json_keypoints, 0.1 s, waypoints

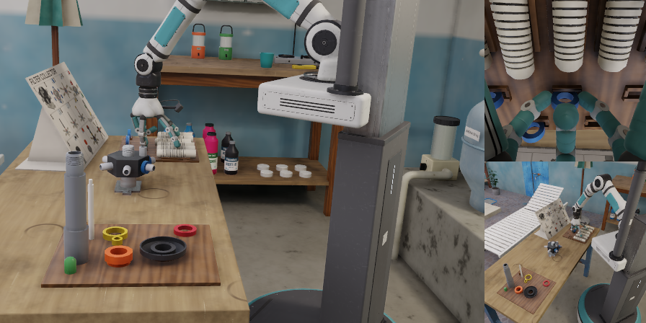R 614 83 23, 0 0 -100, 31 95 0, 93, tips 0 -119 127, 110 -36 130, 13 19 147, 13 -17 93, -22 -8 147. Base. Camera -483 1528 482, 44 -85 -27, -88 -47 6
{"arm": {"points": [614.0, 83.0, 143.2, 596.0, 29.9, 23.1, 631.5, 136.8, 23.3], "thumb": [0.0, -118.8, 126.9], "index": [110.5, -35.6, 130.1], "middle": [13.2, 19.0, 146.8], "ring": [12.7, -16.6, 93.1], "little": [-21.9, -7.7, 146.7]}, "base": [0.0, 0.0, 0.000]}

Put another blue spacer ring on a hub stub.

{"arm": {"points": [613.7, 82.9, 143.9, 599.0, 36.4, 23.8, 628.9, 129.4, 23.9], "thumb": [0.0, -118.6, 126.5], "index": [111.7, -35.9, 128.9], "middle": [6.6, 13.0, 143.0], "ring": [12.7, -16.5, 93.1], "little": [-14.2, -2.7, 142.0]}, "base": [-0.3, 0.3, 0.000]}
